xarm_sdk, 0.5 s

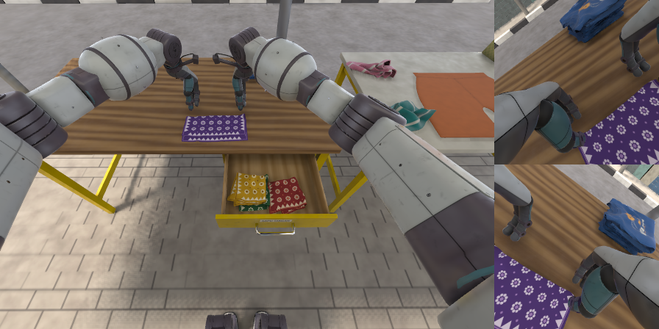R 886 31 859, -38 -1 -93, 92 4 -38, 30, tips 21 33 153, 30 83 155, 6 83 154. L 889 238 858, -37 0 -93, -93 8 37, 30, tips 21 -33 153, 30 -83 155, 6 -83 155. Base. Head 0 56. Camera 196 0 1409, 56 0 -83, 0 -100 0
right.set_servo_cartesian([886.1, 30.5, 859.4, -157.8, -0.6, 92.4])
right.set_gripper_position(212)
right.move_thumb(21.3, 33.1, 152.8)
right.move_index(30.1, 83.4, 154.6)
right.move_middle(5.6, 83.0, 154.4)
left.set_servo_cartesian([889.1, 238.3, 858.2, 158.3, -1.6, -94.2])
left.set_gripper_position(215)
left.move_thumb(21.4, -32.8, 153.4)
left.move_index(29.9, -83.3, 154.7)
left.move_middle(5.8, -83.2, 154.5)
base.move(0.0, 0.0, 0.0)
head.move(0.0, 55.9)

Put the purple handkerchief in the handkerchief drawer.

right.set_servo_cartesian([889.0, 30.2, 873.0, -157.7, -0.5, 92.4])
right.set_gripper_position(214)
right.move_thumb(21.4, 32.8, 152.9)
right.move_index(30.1, 83.5, 154.6)
right.move_middle(5.7, 82.9, 154.3)
left.set_servo_cartesian([891.8, 238.1, 871.9, 158.3, -1.7, -94.2])
left.set_gripper_position(217)
left.move_thumb(21.5, -32.3, 153.4)
left.move_index(29.9, -83.6, 154.7)
left.move_middle(5.8, -83.7, 154.8)
base.move(-0.1, 0.0, 0.0)
